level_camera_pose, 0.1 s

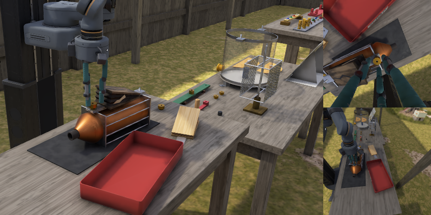R -191 479 1121, 0 100 1, -34 1 -94, 40. Base. Camera 638, 3 40 91, 100 -6 0
R452620530500600501466501406040 B500500500

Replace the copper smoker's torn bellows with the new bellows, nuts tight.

R452623530500600500466500406040
